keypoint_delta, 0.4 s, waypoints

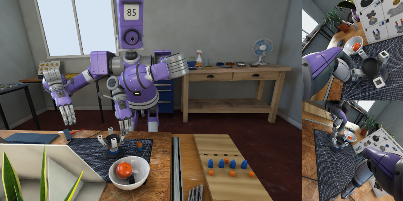R -408 309 711, -1 100 0, 63 1 -77, 96, tips 15 -12 123, 21 106 124, 4 106 125, -13 107 122. L -142 359 653, 1 100 5, -39 -4 92, 15, tips 16 -30 124, 23 -60 126, 7 -61 125, -10 -43 56. Base. Camera 479, -1 32 95, 100 4 0

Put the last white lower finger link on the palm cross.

R499500501502501498502498498t500500500i500500500m500500500r500500500 L500502500506501486494499514t502489497i499508497m499503499r500500500 B500500500
